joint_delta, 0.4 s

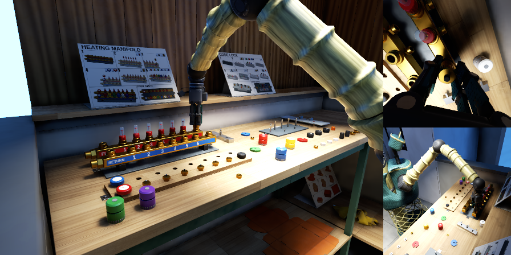R joints 136 7 -62 90 40 -66 -67, 595 -739 994, 1 0 -100, -12 -99 -1, 29. Torso joints 494. Base. Camera 555 282 1218, 6 -97 -25, -100 -6 0

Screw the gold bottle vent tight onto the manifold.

R422463417500601437922471 B500500500
